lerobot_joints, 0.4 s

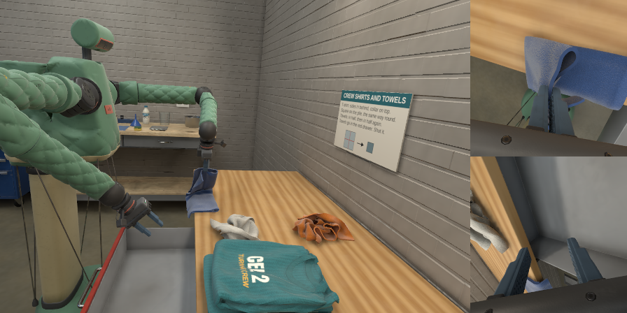R joints 25 100 -82 138 -19 -31 16, 413 -466 846, 66 17 -73, -74 0 -67, 50. L joints 92 14 -106 108 88 -89 94, 619 -91 970, 0 26 -97, 0 -97 -26, 4. Torso joints 751. Base. Camera 542 -1461 1387, 16 96 -24, 99 -14 7
{"right_j1.pos": 25.1, "right_j2.pos": 99.6, "right_j3.pos": -82.1, "right_j4.pos": 138.5, "right_j5.pos": -18.8, "right_j6.pos": -30.6, "right_j7.pos": 15.8, "right_grip.pos": 45, "left_j1.pos": 92.2, "left_j2.pos": 14.5, "left_j3.pos": -106.1, "left_j4.pos": 107.9, "left_j5.pos": 87.8, "left_j6.pos": -89.2, "left_j7.pos": 93.6, "left_grip.pos": 4, "t1.pos": 750.9, "forward.pos": 0.0, "left.pos": 0.0, "turn_left.pos": 0.0}

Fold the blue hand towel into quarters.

{"right_j1.pos": 25.0, "right_j2.pos": 99.5, "right_j3.pos": -82.1, "right_j4.pos": 138.5, "right_j5.pos": -18.9, "right_j6.pos": -30.7, "right_j7.pos": 15.8, "right_grip.pos": 45, "left_j1.pos": 90.0, "left_j2.pos": 0.9, "left_j3.pos": -111.3, "left_j4.pos": 95.1, "left_j5.pos": 90.1, "left_j6.pos": -98.0, "left_j7.pos": 94.7, "left_grip.pos": 1, "t1.pos": 752.1, "forward.pos": 0.0, "left.pos": -0.1, "turn_left.pos": 0.0}
